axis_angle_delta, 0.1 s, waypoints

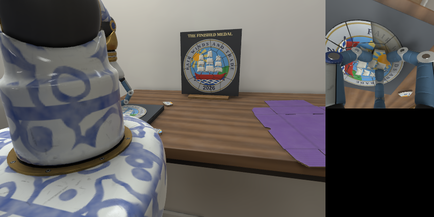R 459 175 33, -1 -2 -100, 98 -20 0, 29, tips 0 -23 132, 20 11 131, -20 11 131. Base. Camera -176 -211 246, 90 31 -30, 31 -95 -5

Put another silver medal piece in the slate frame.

position: 0.1 0.2 -0.8; rotation: 0.58 -0.39 -0.72 0.6; gripper: 1.4; thumb: 0.0 0.5 -0.3; index: -0.8 -0.5 -0.5; middle: 0.7 -0.3 -0.3
base: 0.0 0.0 0.0
